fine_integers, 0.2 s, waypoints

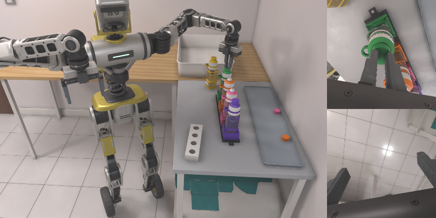R 348 -203 365, 0 0 -100, 0 100 0, 110. L 142 571 226, 0 0 -100, 93 37 0, 14. Base. Camera 1237 -276 903, -75 32 -58, 40 92 -2
34840,-20334,36462,-10,-31415,7,11000,14184,57089,22635,-17608,-25996,15,1366,0,0,0

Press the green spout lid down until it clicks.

34813,-20399,36491,-5,-31421,-9,11000,14172,56946,23035,-17597,-26003,-15,4466,-5,-8,-2
